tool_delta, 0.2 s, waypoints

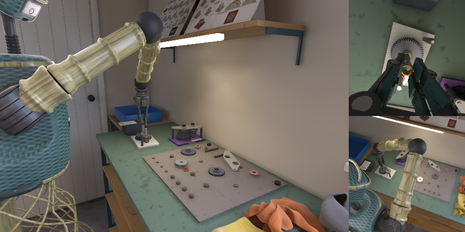R -198 357 1264, -1 100 0, 92 1 40, 18. Base. Camera 499, 0 26 97, 100 0 0

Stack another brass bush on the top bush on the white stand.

R501500508500501500482 B500500500
